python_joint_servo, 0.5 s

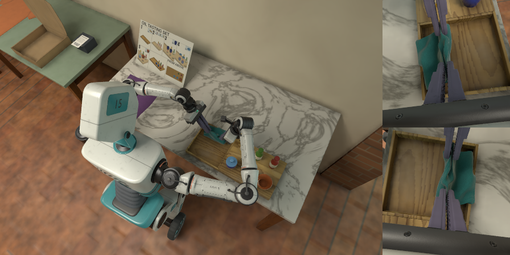R joints 117 80 -106 108 -63 86 -57, 398 -323 87, 4 39 -92, 100 -9 0, 4. L joints 94 -4 -84 78 -79 64 -15, 406 -232 87, -5 -54 -84, -100 9 0, 6. Torso joints 225. Base. Camera -157 -509 1246, 40 28 -87, 47 -88 -6
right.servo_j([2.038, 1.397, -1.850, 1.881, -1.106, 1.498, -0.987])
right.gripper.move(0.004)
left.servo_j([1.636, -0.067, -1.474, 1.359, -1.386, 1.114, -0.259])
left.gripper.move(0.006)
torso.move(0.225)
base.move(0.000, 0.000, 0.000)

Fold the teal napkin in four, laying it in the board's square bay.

right.servo_j([1.990, 1.580, -1.851, 2.102, -1.176, 1.461, -0.954])
right.gripper.move(0.006)
left.servo_j([1.610, -0.025, -1.551, 1.596, -1.500, 1.014, -0.051])
